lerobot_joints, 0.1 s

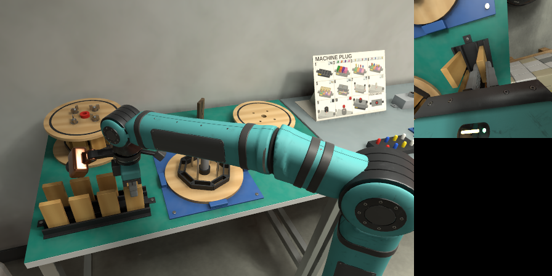R joints -26 1 100 0 79 -43, 605 265 102, 0 0 -100, -94 35 0, 13. Camera 38 474 728, 61 -51 -60, -61 -79 5
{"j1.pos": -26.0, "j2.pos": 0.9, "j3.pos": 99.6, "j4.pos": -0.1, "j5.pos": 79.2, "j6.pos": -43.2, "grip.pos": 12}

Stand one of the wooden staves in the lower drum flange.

{"j1.pos": -26.0, "j2.pos": 0.8, "j3.pos": 98.4, "j4.pos": -0.1, "j5.pos": 80.5, "j6.pos": -43.3, "grip.pos": 0}
